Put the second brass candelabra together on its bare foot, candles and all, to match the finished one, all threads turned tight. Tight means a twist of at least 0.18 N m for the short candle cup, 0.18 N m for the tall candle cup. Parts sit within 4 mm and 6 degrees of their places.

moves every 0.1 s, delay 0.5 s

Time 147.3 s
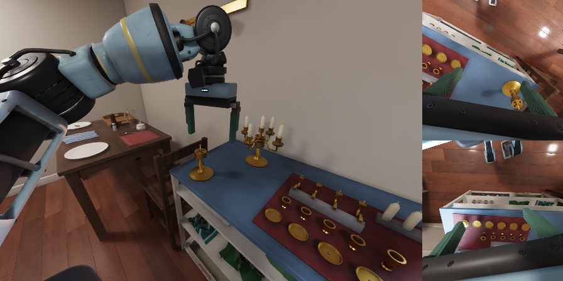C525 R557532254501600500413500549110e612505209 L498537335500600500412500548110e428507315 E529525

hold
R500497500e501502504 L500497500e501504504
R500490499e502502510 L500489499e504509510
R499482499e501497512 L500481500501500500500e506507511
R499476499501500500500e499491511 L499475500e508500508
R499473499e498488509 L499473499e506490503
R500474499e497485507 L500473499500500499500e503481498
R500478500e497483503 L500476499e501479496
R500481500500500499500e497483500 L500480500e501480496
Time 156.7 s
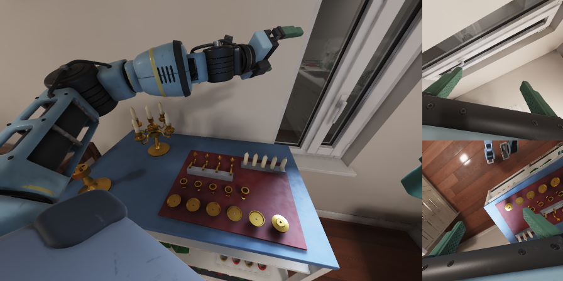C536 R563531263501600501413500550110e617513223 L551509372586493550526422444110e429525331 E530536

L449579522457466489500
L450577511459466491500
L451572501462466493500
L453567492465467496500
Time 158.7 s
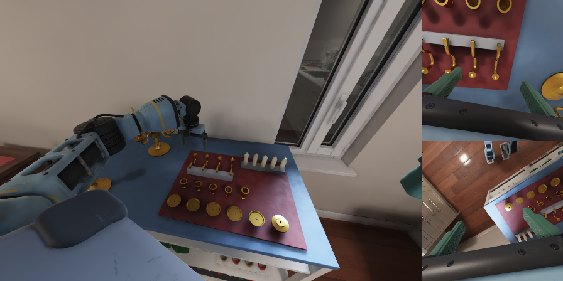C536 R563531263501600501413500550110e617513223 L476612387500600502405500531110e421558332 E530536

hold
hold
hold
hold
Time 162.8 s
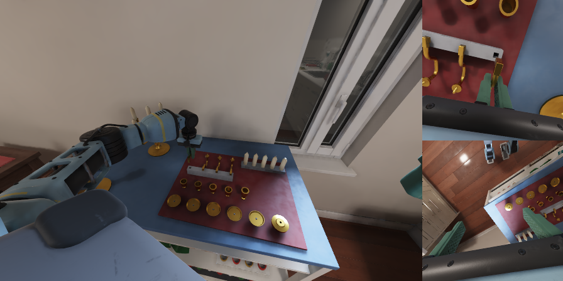C536 R563531263501600501413500550110e616513223 L472626385500600496402501520009e421564331 E530536

L455474490500502500500
L454475490500502500500
L453478490500502500500
L452482490500502500500
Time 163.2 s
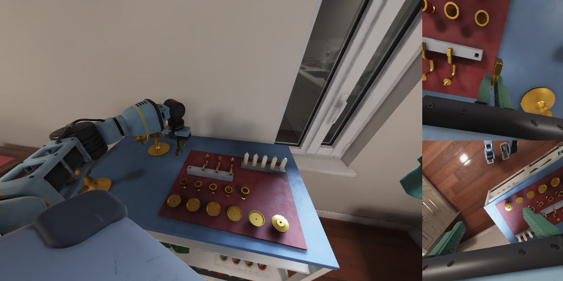C536 R563531263501600501413500550110e617513223 L458613382500600496402501522009e407559327 E530536

L450485490500502500500
L449489490500502500500
L449492490501502500500
L449495490501502500500
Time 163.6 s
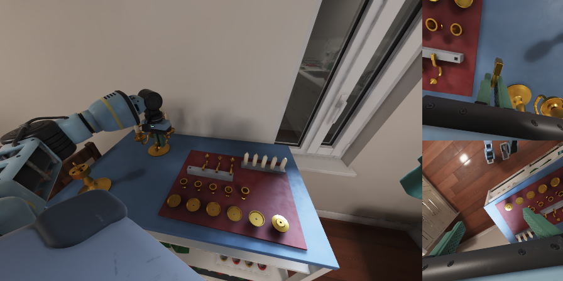C536 R563531263501600501413500550110e617513223 L438602378500600497403501525009e391554319 E530536

L449497490500502500500
L449498490500502500500
L449499490501503500500
L448500490
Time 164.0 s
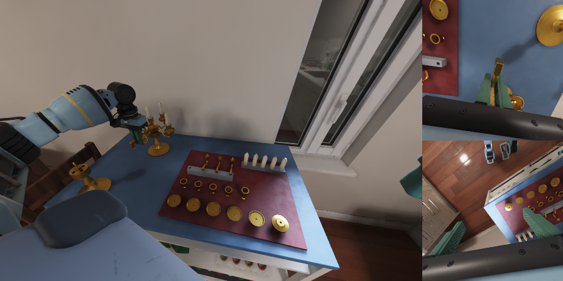C536 R563531263501600501413500550110e617513223 L416595374500600497404501528009e379550308 E530536

L450501490501502500500e489497482
L458505491e492500486
L467511494500502500500
L479519496500501501500
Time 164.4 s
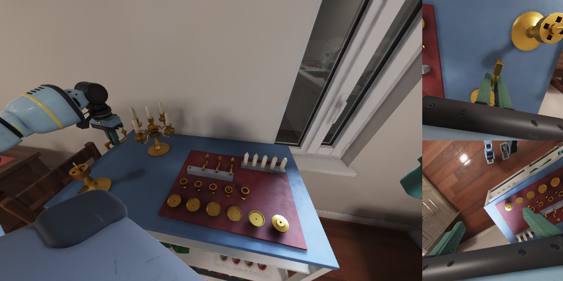C536 R563531263501600501413500550110e617513223 L394594369501600498405501531009e370547297 E530536

L490524498
L497523499
L499520500
L500511500
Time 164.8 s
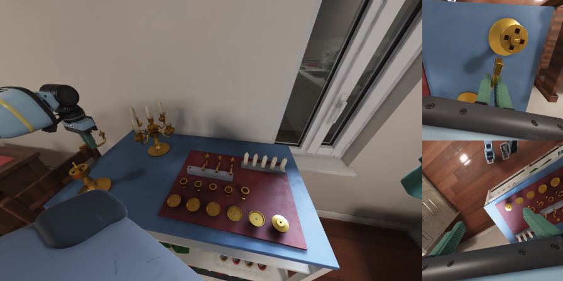C536 R563531263501600501413500550110e617513223 L372595364501600500406501534009e365545288 E530536

L501503500
hold
hold
hold
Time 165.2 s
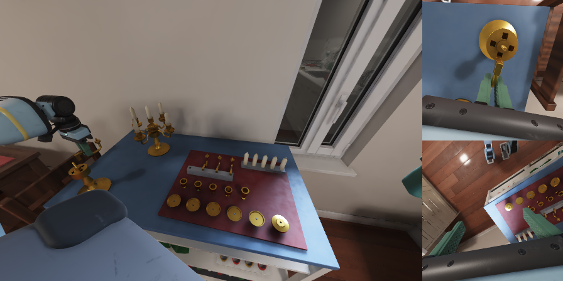C536 R563531263501600501413500550110e616513223 L366604363500600499406500535009e364545286 E530536

L499502500500500499500
L497504499
L497504499501501499500
L497504500
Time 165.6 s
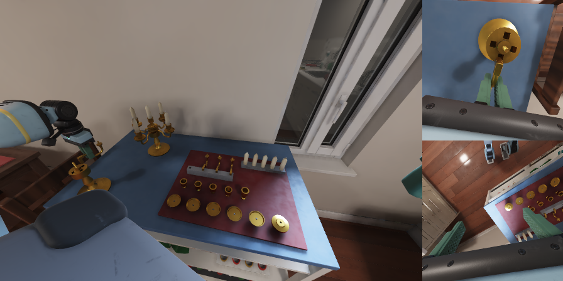C536 R563531263501600501413500550110e616513223 L366607363500600500406500535009e365545287 E530536

L498504500500500499500
L499505500500500499500
L500505500
L500505500
L500505500
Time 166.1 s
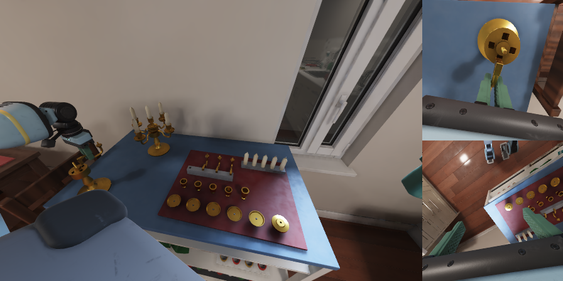C536 R563531263501600501413500550110e616513223 L365608363501600500407501536009e364545286 E530536

L500505500
L500505500
L500506500
L500506500
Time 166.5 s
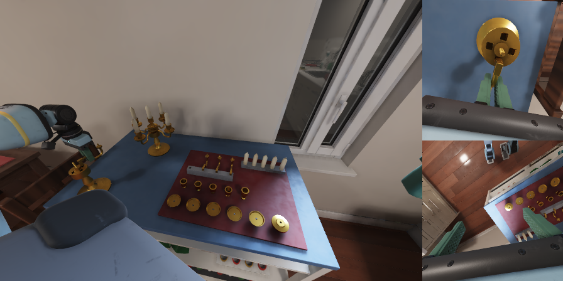C536 R563531263501600501413500550110e616513223 L365611363502600500407502536009e364545286 E530536

L500505500
L500505500
L500505500
hold
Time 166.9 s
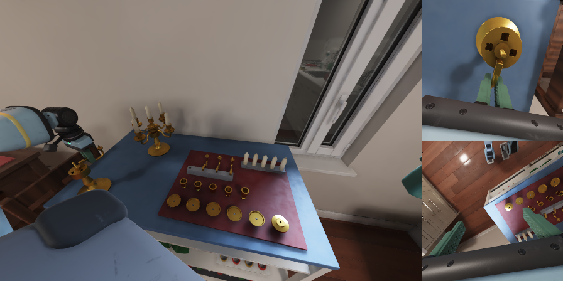C536 R563531263501600501413500550110e616513223 L365613363502600500407502536009e365545287 E530536

hold
L500500500500500500513
hold
hold
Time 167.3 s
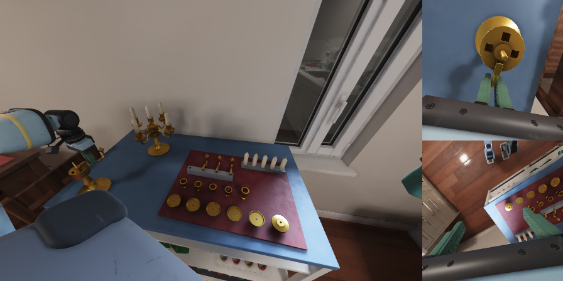C536 R563531263501600501413500550110e616513223 L365616363502600500407502536009e365545287 E530536

hold
L500498500
L500489500
L500477500
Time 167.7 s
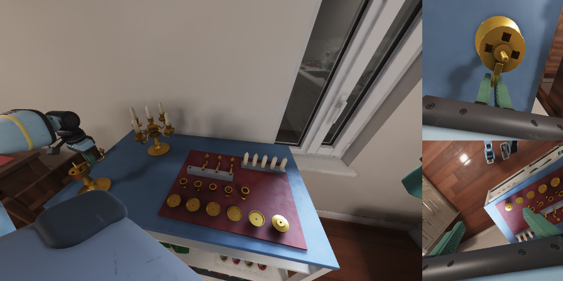C536 R563531263501600501413500550110e616513223 L365616363502600500407502536013e365546288 E530536

L500469500
L502467500500500500507
L512470501
L524476503
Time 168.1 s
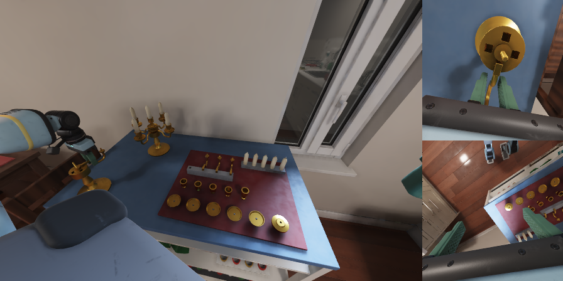C536 R563531263501600501413500550110e616513223 L365615363502600500407502536022e365545287 E530536

L537484506499499500500
L547491507499498500500
L551495507499497501500
L552497507
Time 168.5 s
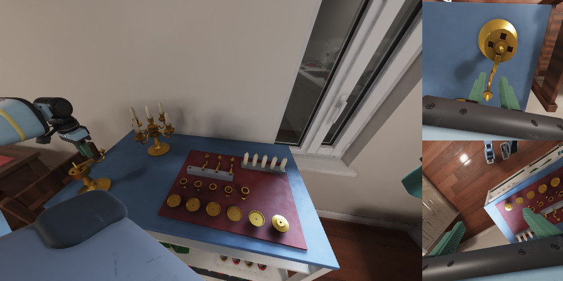C536 R563531263501600501413500550110e616513223 L366602363502600500407502536029e364544286 E530536

L552498508500498500500
L553500507499498500500
L553502508499498500500
L552505508500498500500e520505527
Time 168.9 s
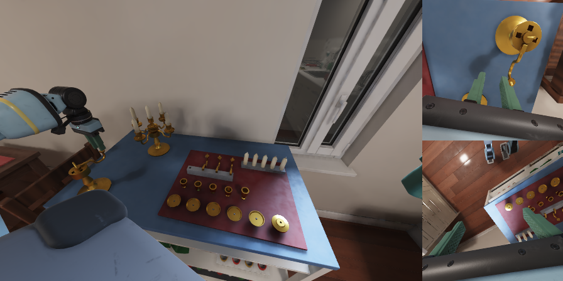C536 R563531263501600501413500550110e616513223 L383596366502600500406502534029e366545289 E530536

L552508507500498500500e521504524
L551510507500498500500e523505524
L550516507499498500500
L549517508499498500500
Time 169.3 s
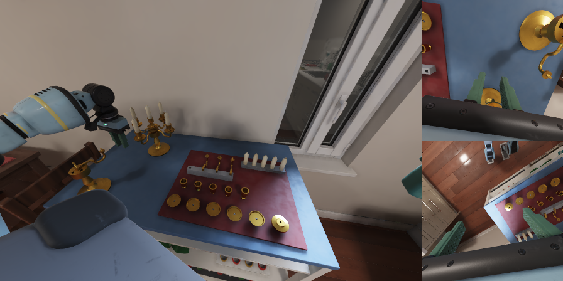C536 R563531263501600501413500550110e616513223 L406595369501600498405501531029e372548299 E530536

L549519507
L549520507500499500500
L548520507500498500500
L548521506500498501500
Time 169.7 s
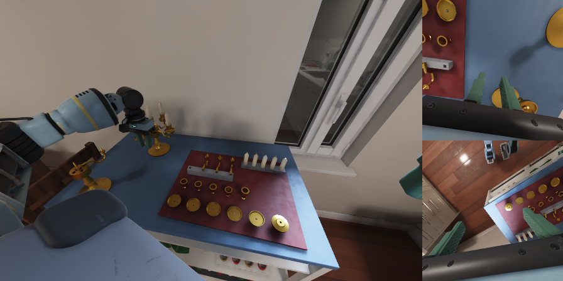C536 R563531264501600501413500550110e617513223 L429600373501600498404501528029e381551311 E530536

L548521507500498501500
L549520507500498500500e541508516
L548520507500498500500
L547521507
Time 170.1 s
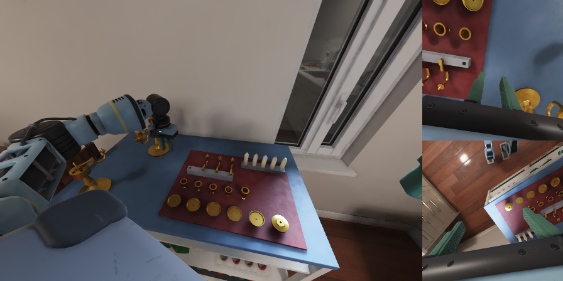C536 R563531263501600501413500550110e617513223 L451608376500600497403501525029e395556321 E530536

L541524505500499500500
L534525504500498500500
L521523503
L510520502
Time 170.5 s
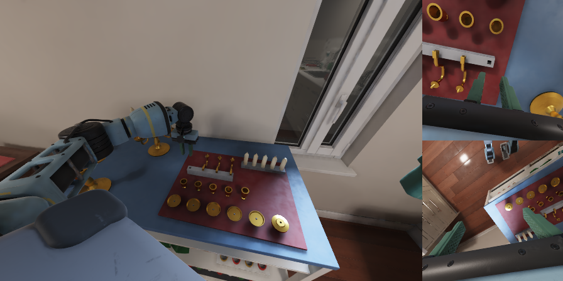C536 R563531263501600501413500550110e617513223 L472617379499600496403500522029e412560329 E530536

L503511501
L501504500
hold
hold
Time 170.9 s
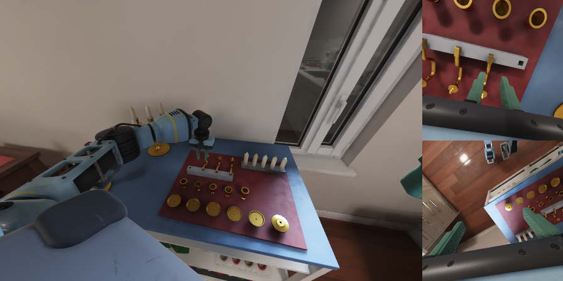C536 R563531263501600501413500550110e616513223 L489628381499600495402500520029e431565332 E530536

L500507500
L500515500
L501518500
L501516500
L500514500
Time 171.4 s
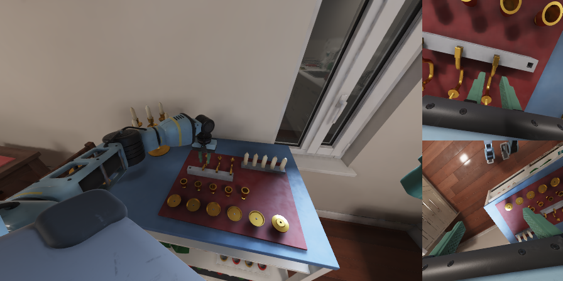C536 R563531263501600501413500550110e617513223 L490632382499600496402500520029e434568332 E530536

L500512500
L500507500
hold
hold
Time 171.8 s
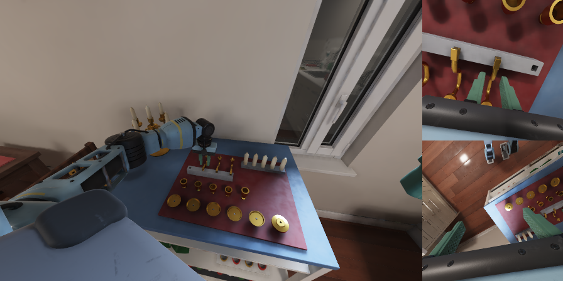C536 R563531263501600501413500550110e617513223 L491637381499600496402500520029e436570332 E530536

L499500500500500500471
hold
hold
hold
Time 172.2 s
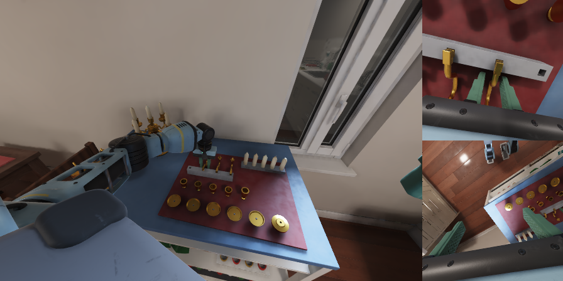C536 R563531263501600501413500550110e617513223 L491642381499600496402500520029e437573331 E530536

hold
hold
hold
hold
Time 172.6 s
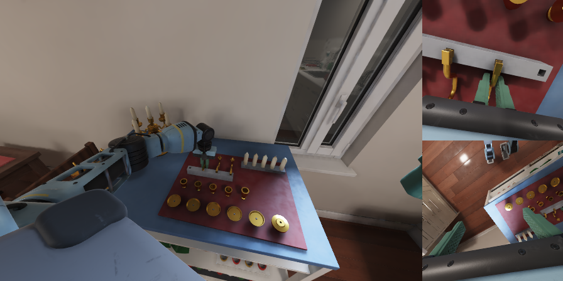C536 R563531263501600501413500550110e617513223 L490642382499600496402500520009e437573331 E530536

L501488500e497491502
L501476501
L500467501
L498465501
L492467500500499500500
L483471498500497500500
L469476496500492500500
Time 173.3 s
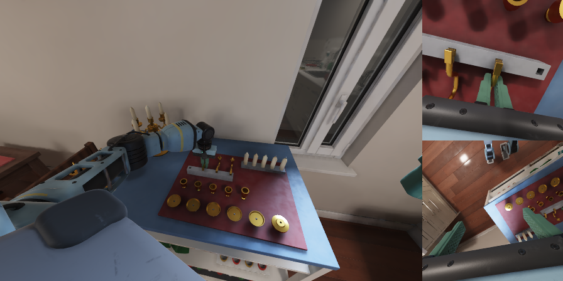C536 R563531263501600501413500550110e617513222 L490639381499600496402500520009e436571331 E530536

L457481493501487500500
L451485491501485500500e451490489
L449487490500485501500e453489486
L449487490500486501500
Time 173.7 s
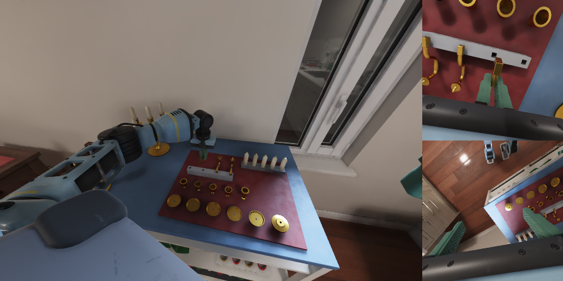C536 R563531263501600501413500550110e616513223 L488625382499600496402500519009e432565333 E530536

L450487491500486500500
L449487491500486500500
L449488491500486501500
L449487491500486501500
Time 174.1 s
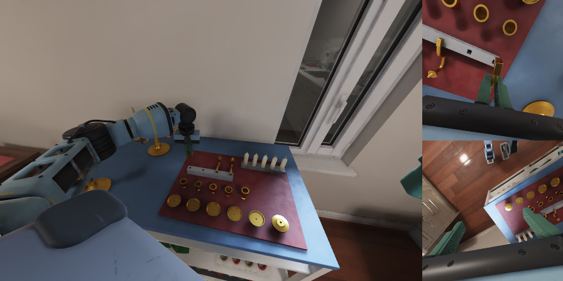C536 R563531263501600501413500550110e617513223 L470617378500600497400500500009e414561330 E530536

L449487491500485500500
L449487491501485500500
L449487490501486501500
L449487490500486501500
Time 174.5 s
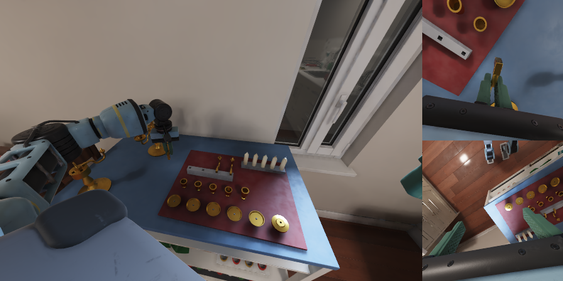C536 R563531263501600501413500550110e617513223 L447611374500600498402500479009e395557321 E530536

L449487491500486500500
L449487491500486500500
L449487491500486500500
L449488491501485500500
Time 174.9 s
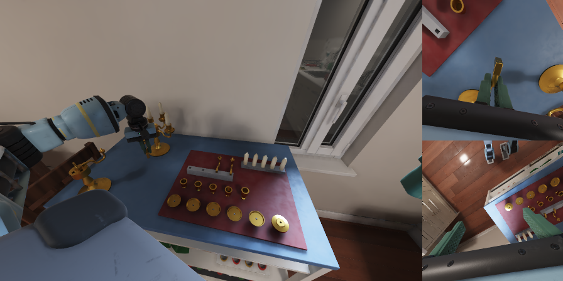C536 R563531263501600501413500550110e617513223 L424605370500600499410500457009e381553310 E530536

L449489491501485500500
L449490491500485501500e489496478
L449491491500485501500e491498480
L448494491501486500500e492498482
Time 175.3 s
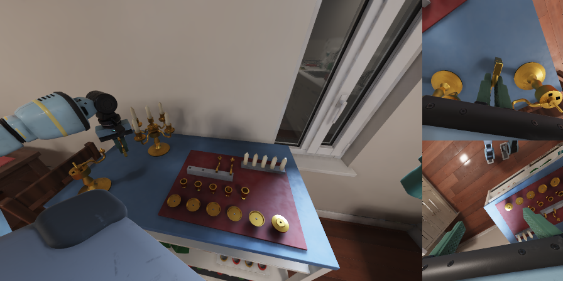C536 R563531263501600501413500550110e617513223 L402600366500600499421500439009e371548297 E530536

L448497491501486500500e494496486
L450500491500486500500e496497489
L453504492500486501500
L463510494501489501500
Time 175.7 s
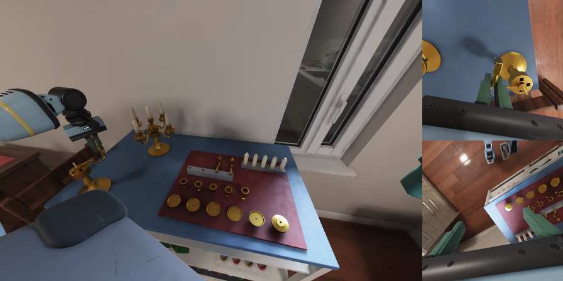C536 R563531263501600501413500550110e617513223 L379595362500600500437500422009e365544287 E530536

L475515496501494500500
L487521498500497500500
L495526499
L499525500
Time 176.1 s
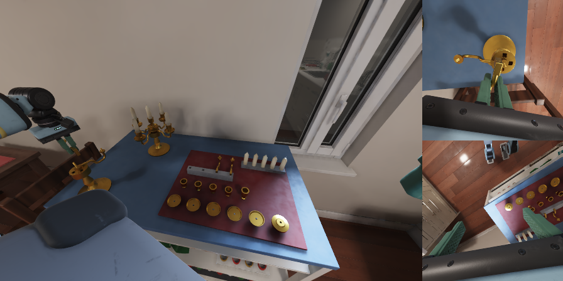C536 R563531263501600501413500550110e617513223 L357595357501600501455501411009e362543281 E530536

L500520500
L501511499
hold
L500500500
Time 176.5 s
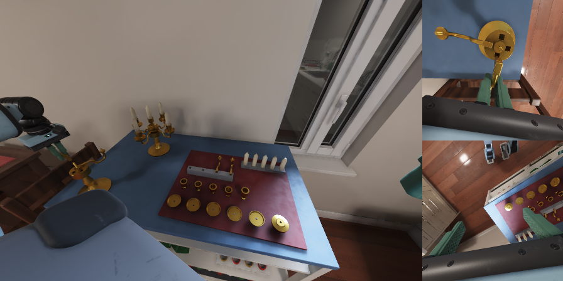C536 R563531263501600501413500550110e617513223 L347603356501600501463501407009e362543280 E530536

hold
hold
L499501500499500501500
L499502499499500502500
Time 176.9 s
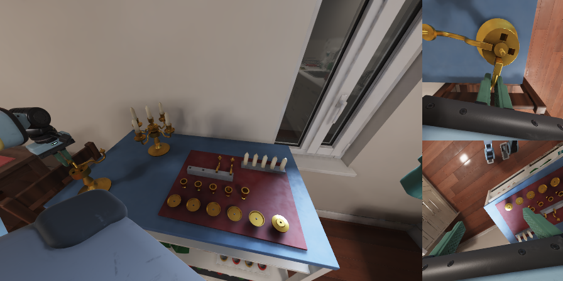C536 R563531263501600501413500550110e617513223 L347610356500600501463501407009e362544280 E530536

L499504500
L500505500
L500505500
L500505500
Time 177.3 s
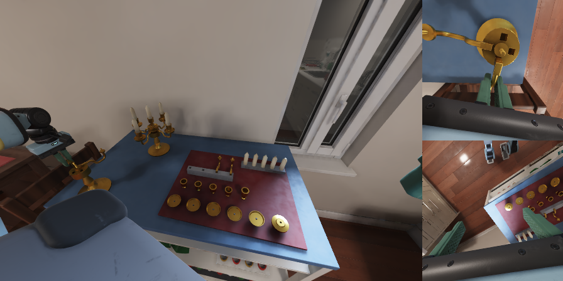C536 R563531263501600501413500550110e617513223 L347610356500600501463501407009e362544280 E530536

L500505500
L500505500
L500505500
L500505500
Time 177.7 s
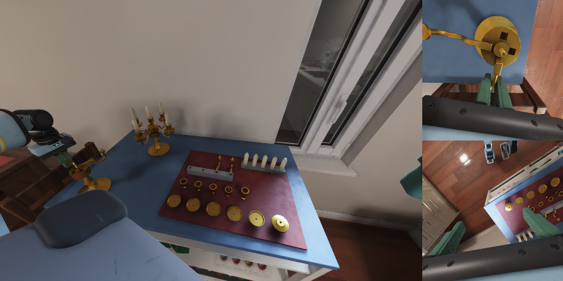C536 R563531263501600501413500550110e617513223 L347612356499600500463500407009e362544281 E530536

L500505500
L500505500
hold
hold
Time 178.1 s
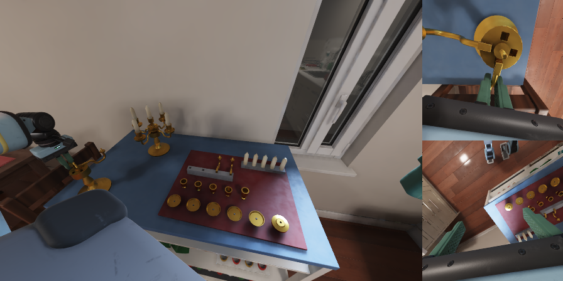C536 R563531263501600501413500550110e617513223 L347614356499600500463500407009e362544281 E530536

hold
hold
hold
hold
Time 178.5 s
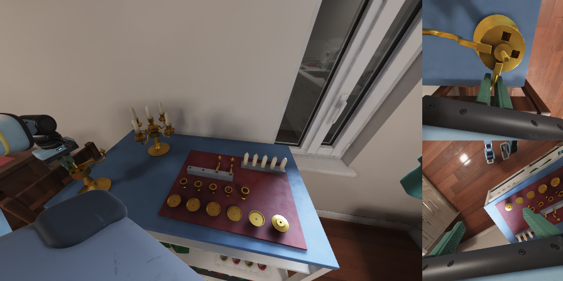C536 R563531263501600501413500550110e617513223 L347617356499600500463500407009e362544282 E530536

hold
L499500499500500500513
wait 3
L500494501
L500483501
L500473500
L501468499
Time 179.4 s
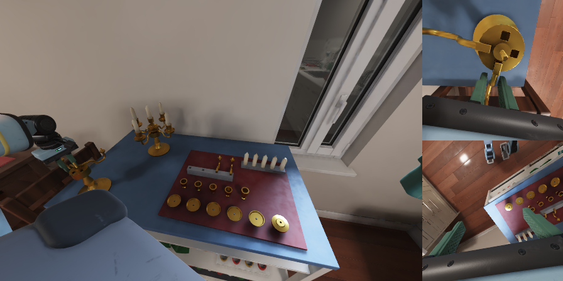C536 R563531263501600501413500550110e617513223 L346617355499600500463500407022e362544282 E530536

L506468500500501500507e498501496
L515472502500503500500e499501498
L528480504499507500500
L540490505499511500500
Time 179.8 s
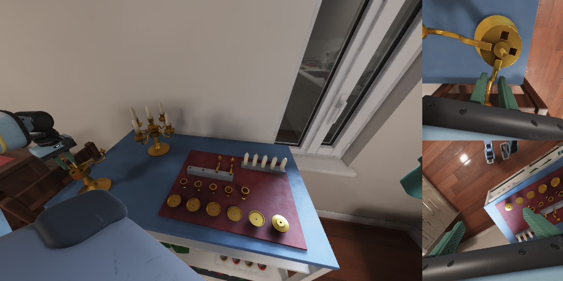C536 R563531263501600501413500550110e617513223 L346612355499600500463500407022e362544281 E530536

L549496507499512500500
L551501507499512500500
L552505507499512500500
L551507507499513500500
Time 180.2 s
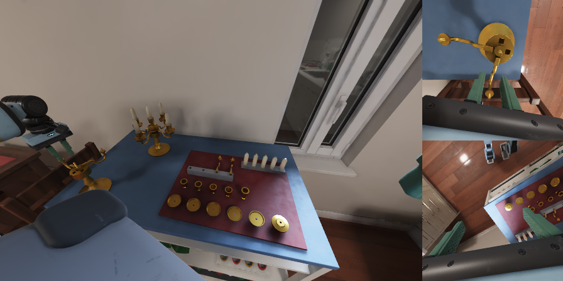C536 R563531264501600501413500550110e617513223 L351599356499600500460500408029e362543279 E530536

L552509507499514499500
L551510507499514499500
L551510507500513499500
L551510507500513499500
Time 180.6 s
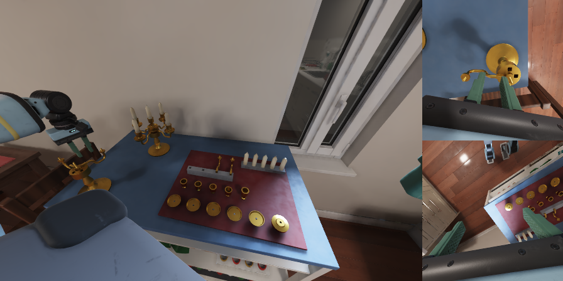C536 R563531263501600501413500550110e617513223 L372597359498600499444499417029e363543282 E530536

L550510506499513500500
L551511506499513500500
L551511507499512499500
L550511507500512499500
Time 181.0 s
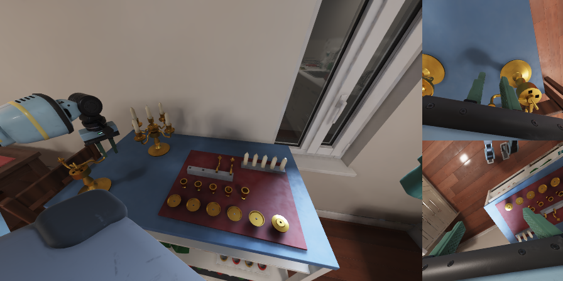C536 R563531263501600501413500550110e617513223 L395602362498600498428498430029e366545290 E530536

L551511507500513499500e526509527
L551510507500513499500e529509527
L551510507500513500500e531509526
L550512506499513500500e533509525
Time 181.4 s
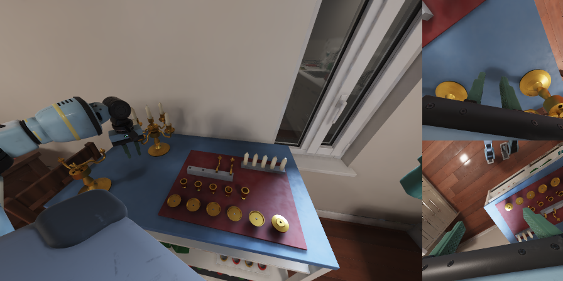C536 R563531263501600501413500550110e617513223 L418606365498600498416497446029e373550302 E530536

L551511507499513499500
L551510507500512499500
L551510507500512499500
L551511507500513499500
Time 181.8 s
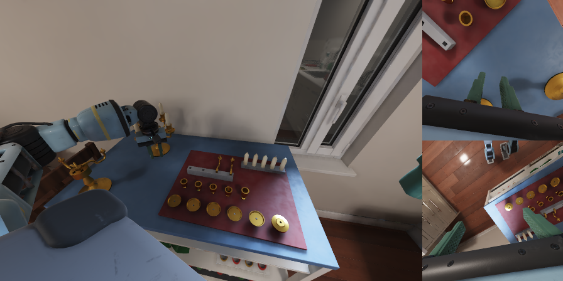C536 R563531264501600501413500550110e617513223 L440611369499600497407498463029e385555314 E530536

L551511507500513499500
L551511507499513500500
L551510507500513500500
L551511507500513499500e549503507
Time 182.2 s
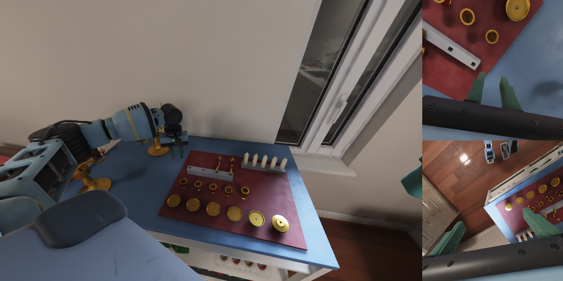C536 R563531263501600501413500550110e617513223 L462615371499600497402498482029e401558324 E530536

L547513506500512499500e548502504
L541516505500511499500
L530519504500508499500
L516520502
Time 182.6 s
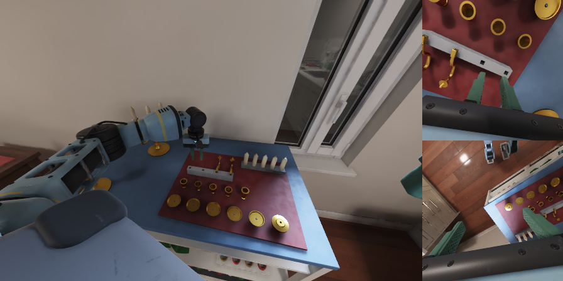C536 R563531263501600501413500550110e617513223 L485620375498600495400498502029e421563331 E530536

L507515501
L502507501
hold
hold
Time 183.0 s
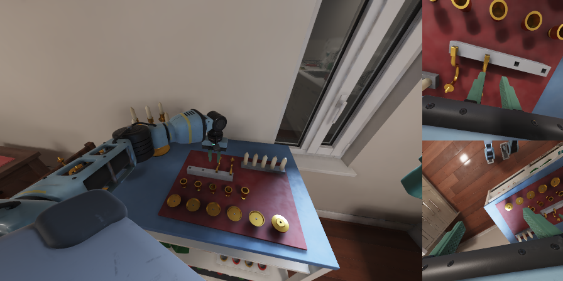C536 R563531263501600501413500550110e616513223 L504627377499600495402500519029e442565333 E530536

L500507500
L501515501
L501518501
L500516500501500499500
